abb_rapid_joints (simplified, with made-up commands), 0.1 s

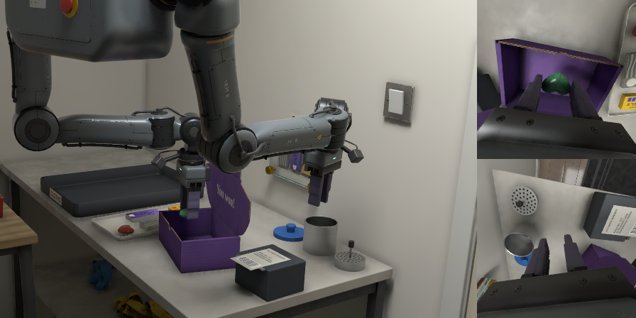R joints 16 -9 14 83 -45 -102 -62, 507 -203 183, 0 7 -100, -100 -9 0, 28. L joints -6 3 -27 99 -9 -93 7, 347 70 118, 0 0 -100, 49 87 0, 49. Torso joints 778. Base. Camera -784 -1025 654, 74 62 -25, 65 -76 5
T_ROB_R: MoveAbsJ [16.4,-8.8,14.0,83.3,-44.5,-101.7,-62.3], v10, fine, tool0;
T_ROB_R: g_MoveTo 28.5;
T_ROB_L: MoveAbsJ [-5.9,2.7,-27.4,99.2,-9.1,-92.9,7.4], v10, fine, tool0;
T_ROB_L: g_MoveTo 49.0;
Set_torso [777.7];
Set_base [0.0,0.0,0.0];

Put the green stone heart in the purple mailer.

T_ROB_L: MoveAbsJ [-5.6,2.9,-27.6,97.2,-9.0,-91.0,7.5], v80, fine, tool0;
T_ROB_L: g_MoveTo 46.1;
Set_base [-0.1,-0.2,0.0];
